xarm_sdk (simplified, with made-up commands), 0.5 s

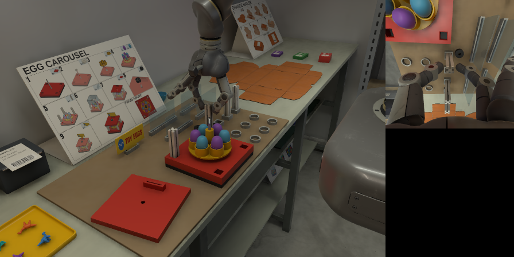R 586 -228 906, 5 0 -100, 100 3 5, 27, tips 0 -26 176, 30 122 159, 0 24 178, -30 124 157. Base. Camera 87 510 1314, 53 -70 -48, -81 -59 -4
arm.set_servo_cartesian([586.4, -228.0, 906.4, 177.0, 0.1, 91.6])
arm.set_gripper_position(153)
arm.move_thumb(0.0, -26.3, 175.8)
arm.move_index(30.3, 122.4, 159.1)
arm.move_middle(0.0, 24.4, 178.3)
arm.move_ring(-30.3, 124.2, 157.1)
base.move(0.0, 0.0, 0.0)

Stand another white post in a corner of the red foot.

arm.set_servo_cartesian([586.5, -228.0, 906.4, 177.0, 0.1, 91.6])
arm.set_gripper_position(43)
arm.move_thumb(0.0, -17.0, 175.8)
arm.move_index(30.3, 124.9, 156.7)
arm.move_middle(0.0, 13.0, 178.4)
arm.move_ring(-30.3, 124.2, 157.5)
